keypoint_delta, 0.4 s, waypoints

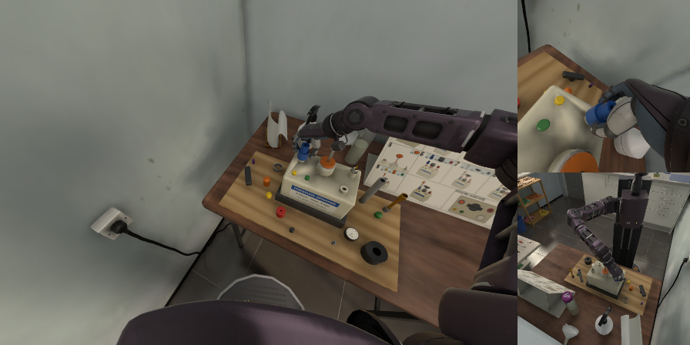R 143 416 391, -1 100 0, -80 -1 59, 36, tips 12 15 104, 20 64 105, 5 64 105, -9 34 55, -18 33 50. Base. Camera 611, 0 80 60, 100 0 0

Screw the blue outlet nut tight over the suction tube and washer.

R499500502492499504510500491t500505500i500493500m500494500r500499500l500500500
